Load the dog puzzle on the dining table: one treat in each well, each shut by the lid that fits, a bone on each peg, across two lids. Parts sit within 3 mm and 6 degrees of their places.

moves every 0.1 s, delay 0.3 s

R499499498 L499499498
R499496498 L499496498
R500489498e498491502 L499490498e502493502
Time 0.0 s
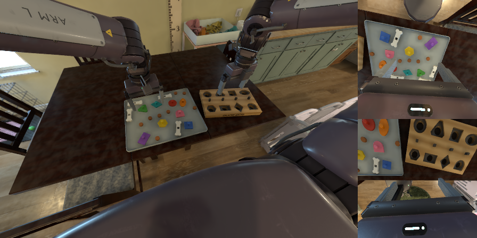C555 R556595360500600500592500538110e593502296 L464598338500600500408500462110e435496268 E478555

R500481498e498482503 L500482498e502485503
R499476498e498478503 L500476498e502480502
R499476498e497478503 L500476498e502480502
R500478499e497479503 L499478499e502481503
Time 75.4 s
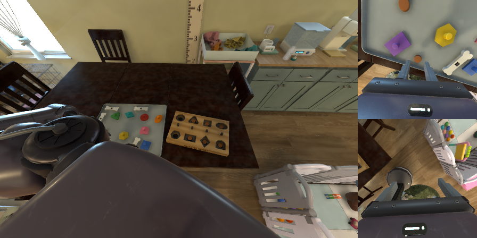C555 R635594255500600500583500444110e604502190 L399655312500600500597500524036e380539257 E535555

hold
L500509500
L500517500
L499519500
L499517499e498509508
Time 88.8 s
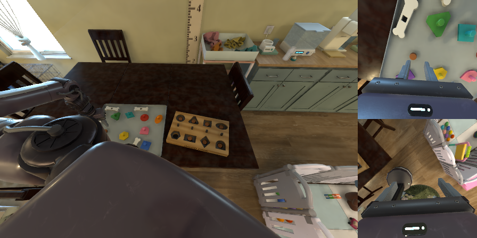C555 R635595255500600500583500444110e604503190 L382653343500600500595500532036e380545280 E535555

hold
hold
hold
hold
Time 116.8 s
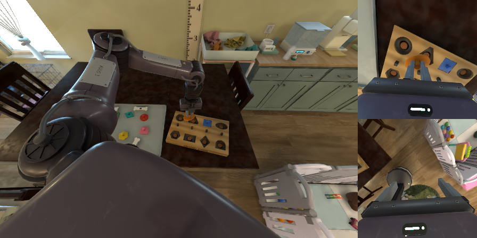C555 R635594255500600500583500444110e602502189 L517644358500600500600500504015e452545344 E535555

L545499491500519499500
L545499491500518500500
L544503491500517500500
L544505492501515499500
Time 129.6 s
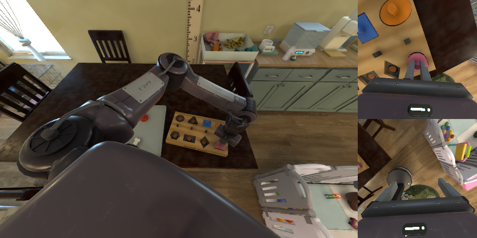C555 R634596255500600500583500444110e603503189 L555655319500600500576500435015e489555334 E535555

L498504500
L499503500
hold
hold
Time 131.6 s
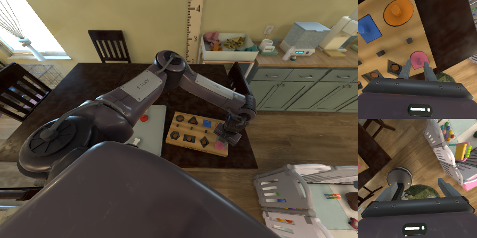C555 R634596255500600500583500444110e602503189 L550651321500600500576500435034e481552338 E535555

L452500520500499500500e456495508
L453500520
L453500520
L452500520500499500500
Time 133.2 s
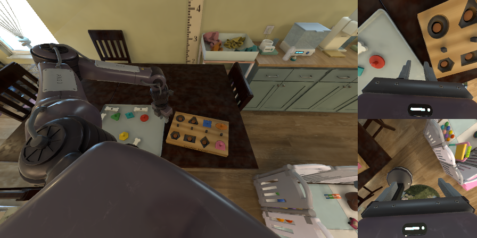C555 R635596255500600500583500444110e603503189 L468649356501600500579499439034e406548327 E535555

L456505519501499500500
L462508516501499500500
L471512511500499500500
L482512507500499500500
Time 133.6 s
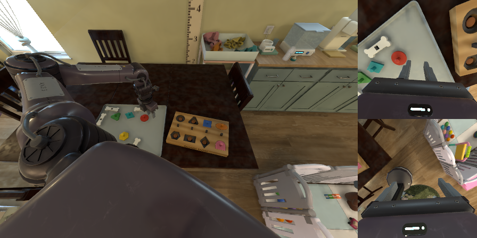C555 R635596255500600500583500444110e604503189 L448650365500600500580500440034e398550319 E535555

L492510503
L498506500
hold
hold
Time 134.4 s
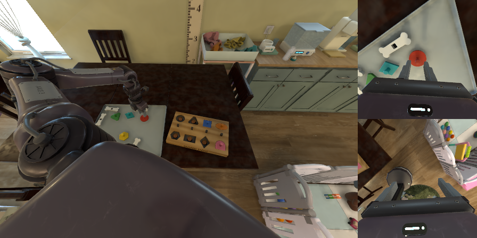C555 R635596255500600500583500444110e604503189 L437656370500600500581500441034e397551318 E535555

L500511499
L500513499
L500512499
L500510499
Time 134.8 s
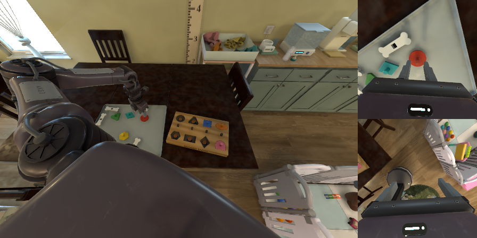C555 R635596255500600500583500444110e604503189 L437658370500600500581499441034e398551319 E535555

L500506499
hold
hold
L500499499
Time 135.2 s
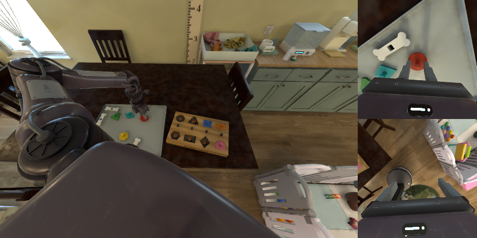C555 R635596255500600500583500444110e604503189 L437663370500600500581500441034e400552321 E535555

hold
hold
hold
L501499498
L502499498
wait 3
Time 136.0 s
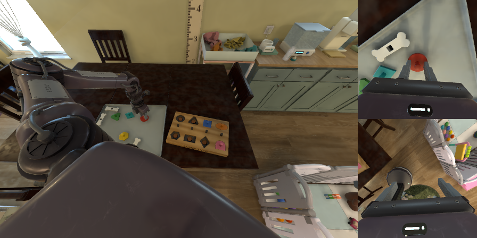C555 R635596255500600500583500444110e604503189 L437664370500600500581499441034e400552321 E535555

L500499499501500500478
hold
L500499498500500500500
hold
hold
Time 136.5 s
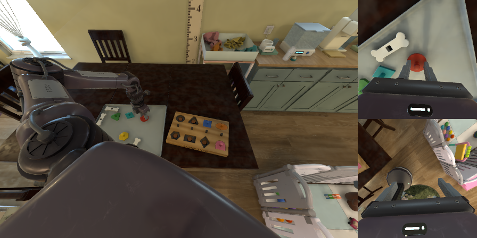C555 R635596255500600500583500444110e604503189 L438664370500600500581500441034e399552321 E535555

hold
L499499499
hold
L500493499500500500496
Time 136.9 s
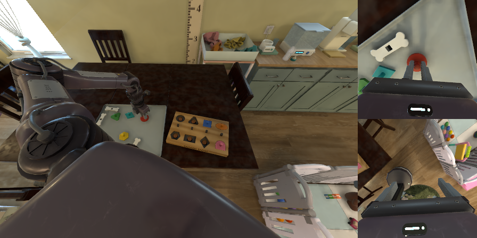C555 R635596255500600500583500444110e604503189 L438664369500600500581500441015e400552321 E535555

L500481499
L505470498
L515463497500498500500
L527465496500497501500
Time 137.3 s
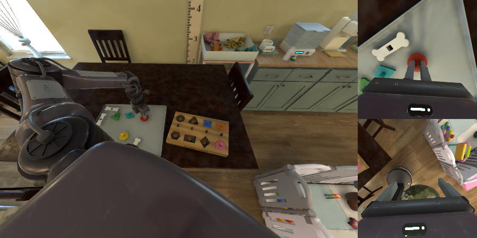C555 R635596255500600500583500444110e604503189 L438658369500600500581500441015e398551319 E535555

L538476495500498501500
L546488495500498500500
L549496495500497500500
L548499495500497500500
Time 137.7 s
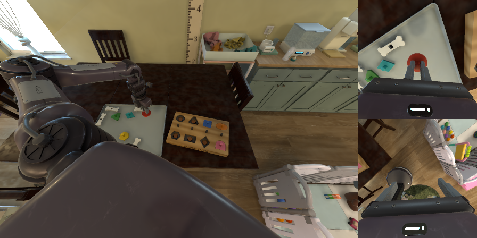C555 R635595255500600500583500444110e604503190 L449647369500600501583500444015e400550321 E535555

L548499495500498499500
L548499494500498499500e536495522
L548499494500497500500
L547500495500497500500
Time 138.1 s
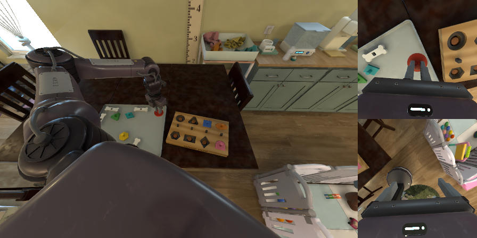C555 R635596255500600500583500444110e603503189 L470646367500600500585500447015e411549331 E535555

L546506495500498500500
L539511495
L526517496500499499500
L513518498
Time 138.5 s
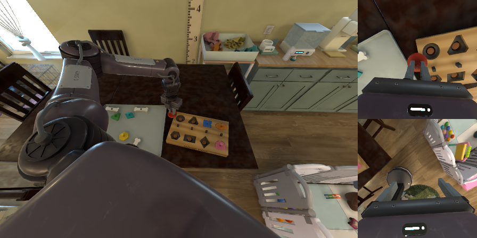C555 R635596255500600500583500444110e603503189 L491647366500600500587500451015e428549340 E535555

L503513499
L499507499
hold
hold
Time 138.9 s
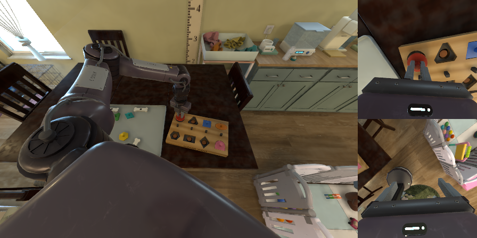C555 R635596255500600500583500444110e603503189 L499654365500600500587500451015e436552342 E535555

hold
L499500500
L499501501
L499502501
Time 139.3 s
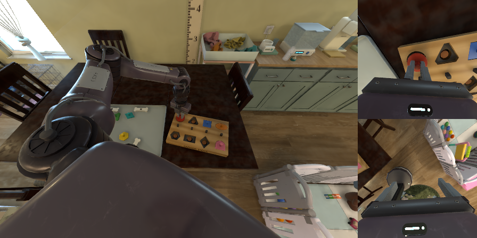C555 R635596255500600500583500444110e603503189 L499655365500600500587500451015e436553342 E535555

L499502500
L499503499
L499503499
L499503499
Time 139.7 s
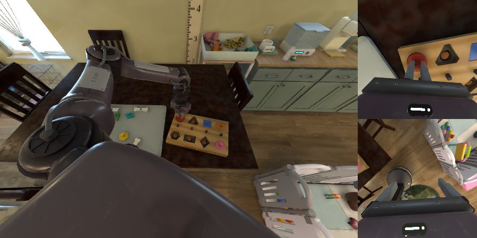C555 R635596255500600500583500444110e603503189 L499656365500600500587500451015e436553342 E535555

L499504499
L499503499
hold
hold
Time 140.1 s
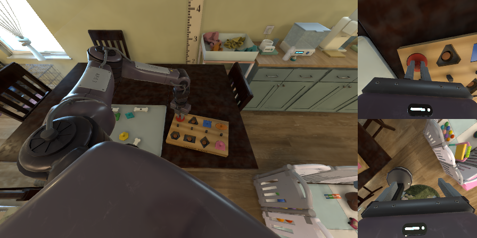C555 R635596255500600500583500444110e603503189 L499658365500600500587500451015e437554342 E535555

hold
hold
L498500500
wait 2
L499500499
hold
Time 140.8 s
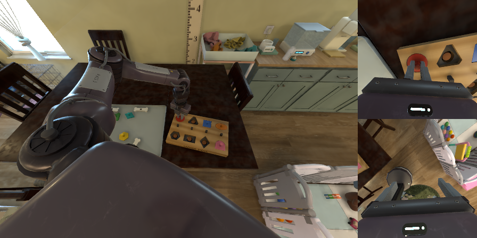C555 R635596255500600500583500444110e603503189 L498658365500600500587500451015e437554342 E535555

L499500499500500500520
hold
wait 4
L499498499
L497488499
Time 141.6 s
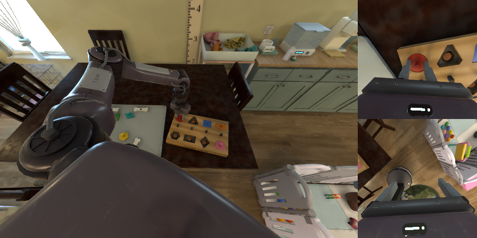C555 R635596255500600500583500444110e603503189 L498658365500600500587500451035e437554342 E535555

L493478500
L477477502
L460483504
L449491505500501500500
L444497506e463495484
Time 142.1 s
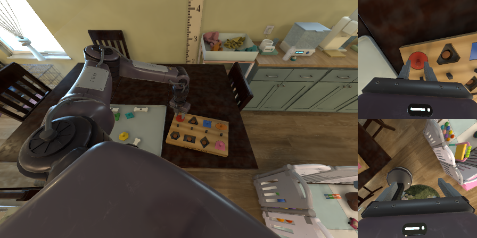C555 R635596255500600500583500444110e603503189 L496652365500600500587500451035e431551340 E535555

L443500506
L445500506
L445500505
L445499505
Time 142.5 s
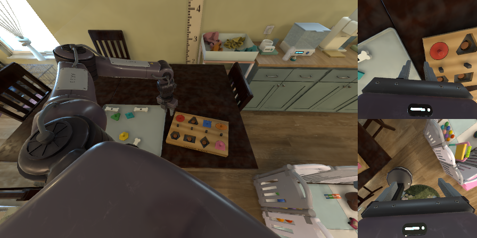C555 R635596255500600500583500444110e604503189 L474650368500600500587500451035e413550332 E535555

L445499505500501500500
L445499506
L444501506
L445502506
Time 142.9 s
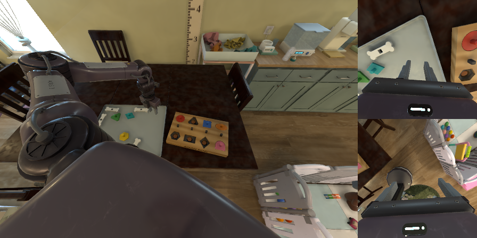C555 R635597255500600500583500444110e604503189 L450650370500600500587500450035e400551321 E535555

L449504505e489505486
L453506504e492505489
L463509503500501501500
L474512502
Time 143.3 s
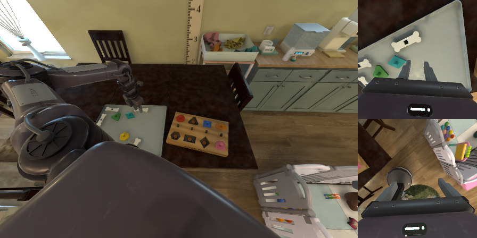C555 R635596255500600500583500444110e604504189 L426651373501600500586499450035e393552313 E535555

L486511501
L494508500
L499504499501500500500
hold
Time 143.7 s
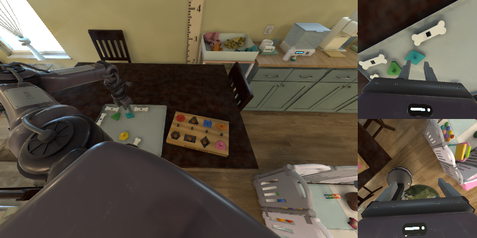C555 R635595255500600500583500444110e604503190 L411655375500600499586500449035e392551312 E535555

hold
hold
hold
hold
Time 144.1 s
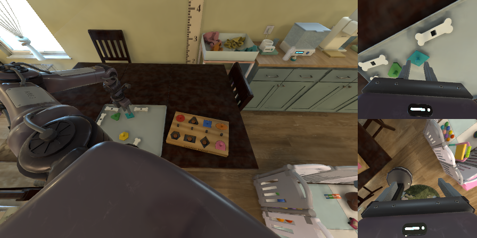C555 R635595255500600500583500444110e604503189 L410656375500600500586500449035e392552312 E535555

L501499499
L502499499
hold
hold
hold
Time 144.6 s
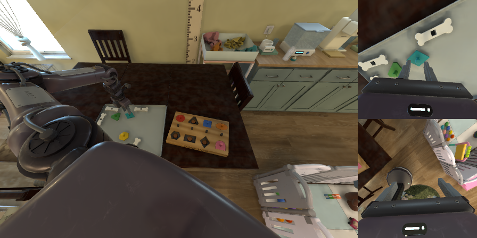C555 R635595255500600500583500444110e604503189 L410656375500600500586500449035e392552312 E535555

L500504498
L500510499
L500513499
L501512499
L501509499
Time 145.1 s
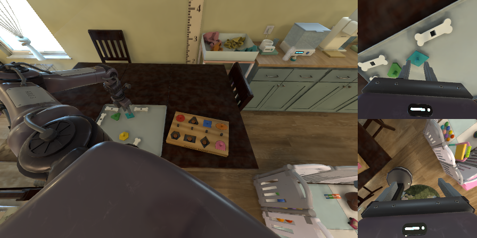C555 R635595255500600500583500444110e604503189 L411658375500600500586500449035e393552313 E535555

L501506499
hold
hold
hold
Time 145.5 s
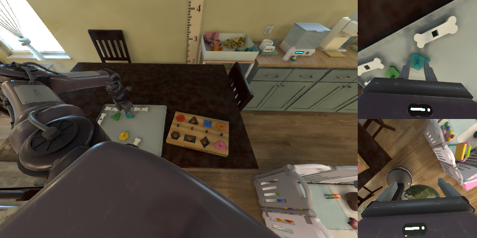C555 R635595255500600500583500444110e604503189 L411663375500600500586500449035e394552315 E535555

hold
L500499499500500500477
hold
hold
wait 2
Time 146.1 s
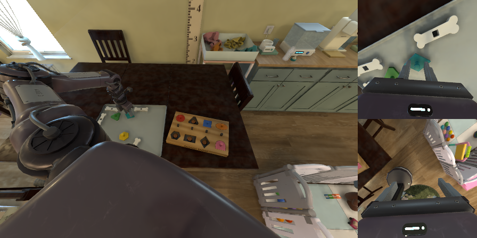C555 R635595255500600500583500444110e604503189 L411664375500600500586500449035e395552315 E535555

hold
L500497499
L500486499500500500496
L502473498500499500500
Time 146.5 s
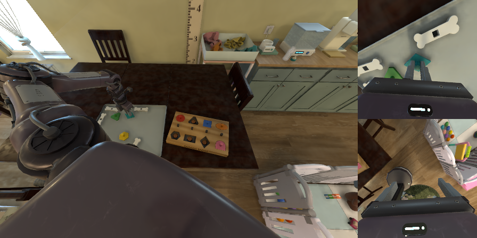C555 R635595255500600500583500444110e604503189 L411664375500600500586500449015e395552315 E535555

L511464493500494500500
L521462489500488500500
L533471484500484500500
L543484481500482500500
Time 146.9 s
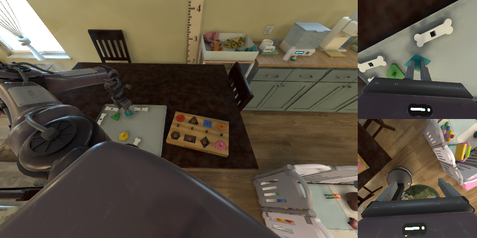C555 R635595255500600500583500444110e604503189 L413654374500600500588500452015e392551311 E535555

L548493479500481500500
L549498478499481500500
L548499478499482500500
L547499478500482500500
